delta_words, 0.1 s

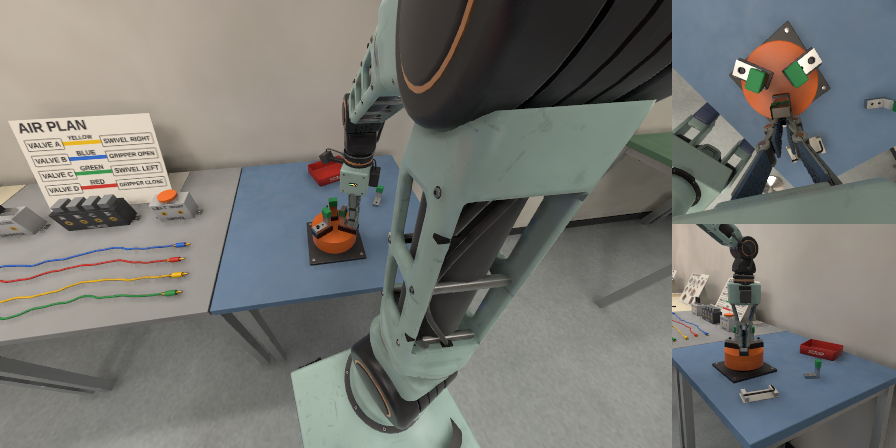R 48 446 430, 0 100 0, 24 0 97, 9. Base. Camera 1390, 0 74 68, 100 0 0

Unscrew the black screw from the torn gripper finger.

R right 1 ccw 26 close 9 B500500500
